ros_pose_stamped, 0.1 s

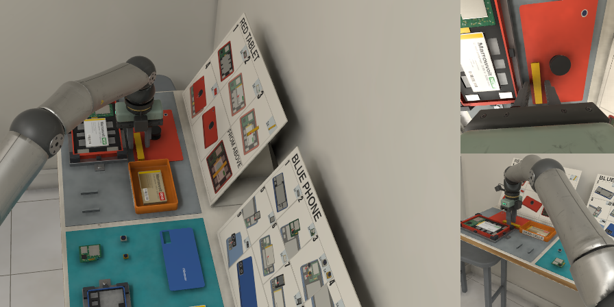R 587 -450 886, 0 0 -100, 1 -100 0, 30. Base. Camera -677 -301 2106, 68 -21 -70, -21 -97 9
pose: {position: {x: 0.5870, y: -0.4498, z: 0.8861}, orientation: {x: -1.000, y: -0.004, z: -0.002, w: 0.000}}
gripper: {position: 0.0301}
base: {forward: 0.0000, left: 0.0000, turn_left: 0.000}

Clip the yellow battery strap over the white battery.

pose: {position: {x: 0.5870, y: -0.4497, z: 0.8858}, orientation: {x: -1.000, y: -0.004, z: -0.002, w: 0.000}}
gripper: {position: 0.0001}
base: {forward: -0.0001, left: 0.0000, turn_left: 0.000}
